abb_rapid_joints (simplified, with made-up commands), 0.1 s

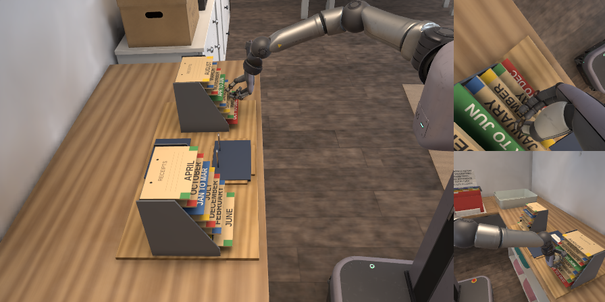R joints 96 59 62 69 100 45 2, 624 -385 872, 88 8 -47, -47 -4 -88, 10, tips 13 28 105, 20 51 105, 5 50 105, -8 34 55. Torso joints 762. Base. Camera 433 758 1561, 15 -76 -64, -99 -14 -6
MoveAbsJ [95.5,59.4,62.5,69.0,100.3,44.9,2.4], v10, fine, tool0;
g_MoveTo 9.6;
Set_thumb [12.7,28.3,104.5];
Set_index [19.9,50.5,105.1];
Set_middle [5.2,50.5,105.2];
Set_ring [-8.1,33.7,55.5];
Set_torso [761.6];
Set_base [0.0,0.0,0.0];

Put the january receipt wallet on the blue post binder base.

MoveAbsJ [94.2,56.5,63.4,64.8,102.4,45.3,0.5], v200, fine, tool0;
g_MoveTo 9.8;
Set_thumb [12.7,28.0,104.6];
Set_index [19.5,50.6,105.6];
Set_middle [5.2,50.6,105.3];
Set_ring [-8.1,33.7,54.8];
Set_base [0.2,0.0,0.0];
